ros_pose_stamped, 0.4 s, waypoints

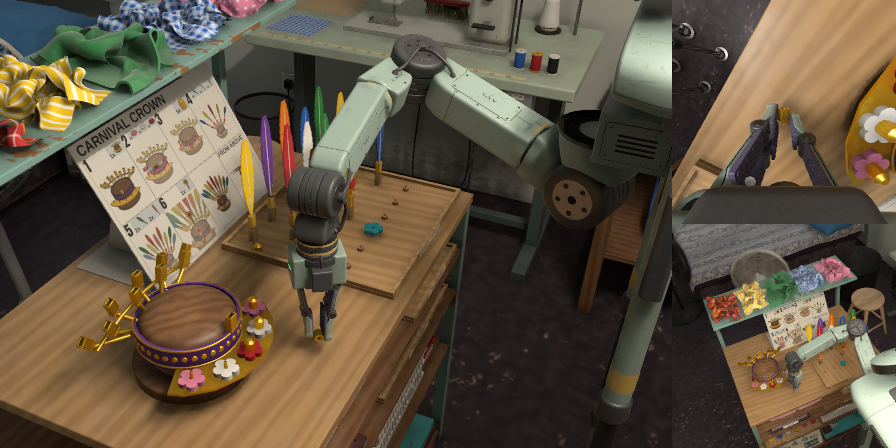R 573 289 47, -2 4 -100, 80 60 1, 14. Base. Camera 154 1132 874, 35 -76 -56, -91 -42 1
pose: {position: {x: 0.5727, y: 0.2889, z: 0.0475}, orientation: {x: -0.449, y: -0.893, z: -0.014, w: 0.018}}
gripper: {position: 0.0143}
base: {forward: 0.0000, left: 0.0000, turn_left: 0.000}

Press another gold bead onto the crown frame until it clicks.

pose: {position: {x: 0.5895, y: 0.3396, z: 0.1347}, orientation: {x: -0.342, y: -0.924, z: -0.073, w: -0.154}}
gripper: {position: 0.0000}
base: {forward: 0.0000, left: 0.0001, turn_left: 0.000}
